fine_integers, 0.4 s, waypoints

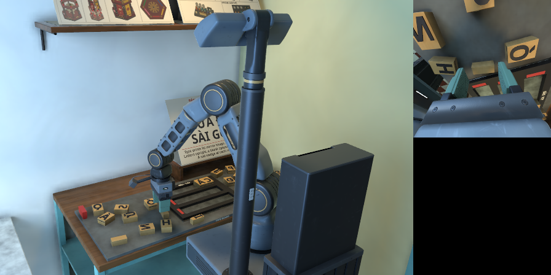R 404 177 65, 0 0 -100, 99 -12 0, 60. Base. Camera -711 695 790, 79 -50 -35, -52 -85 4
40366,17699,6511,23467,20843,-29,6003,0,0,0

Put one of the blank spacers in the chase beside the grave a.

40454,17587,4907,23996,20229,-21,6003,23,0,0
